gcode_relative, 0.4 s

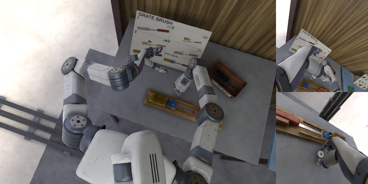R 536 -91 18, 0 0 -100, -97 23 0, 18, tips 15 24 124, 16 69 126, 7 44 74, -10 40 66, -22 39 60. L 477 62 451, 44 -83 -35, -80 -54 27, 96, tips 15 12 123, 21 -106 124, 4 -106 125, -13 -107 122, -28 -104 102. Base. Camera 104 0 1300, 23 10 -97, 44 -90 1

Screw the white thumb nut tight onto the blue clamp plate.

T1 G91 G1 X0.0 Y0.0 Z2.0 A0.0 B0.0 C0.0 S13.1
T1 M100 (thumb) 0.1 -0.6 0.1
T1 M100 (index) 0.1 -1.3 0.2
